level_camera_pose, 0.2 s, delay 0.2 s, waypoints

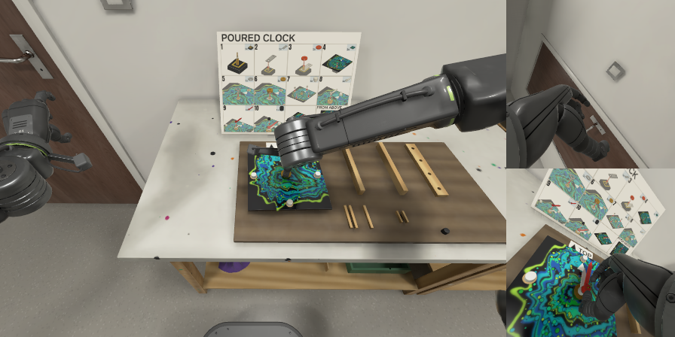R 89 424 356, -1 100 0, 31 0 95, 9, tips 14 24 90, 15 55 92, 6 36 62, -9 34 55, -18 33 50. L -405 283 376, -28 57 77, 20 82 -54, 45, tips 13 0 102, 13 -79 103, 5 -37 62, -8 -34 55, -18 -33 51. Base. Head 0 50. Camera 498, 0 77 64, 100 0 0
R522606339499600500531500595009t500500500i500500500m500500500r500500500l500500500 L399571344472557577520582446045t500500500i500500500m500500500r500500500l500500500 B500500500 E500500

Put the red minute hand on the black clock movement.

R523606339500600500534500594010i500499500m500501499 L399571344472558577520582446045t501499500i501500500m500500501 E502495
